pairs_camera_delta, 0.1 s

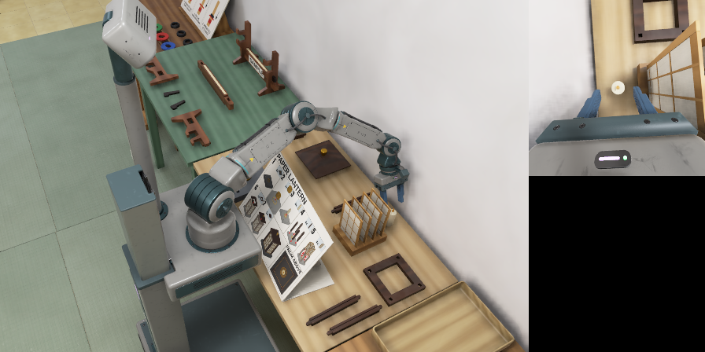R 461 93 1806, 18 90 41, -88 33 -33, 59. Base. Camera 1498, 2 -67 -74

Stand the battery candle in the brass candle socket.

position x=+0 y=+10 z=+4 rotation rx=+0.0 ry=-0.1 rz=+0.0 | base forward=+0 left=+0 turn_left=+0.0
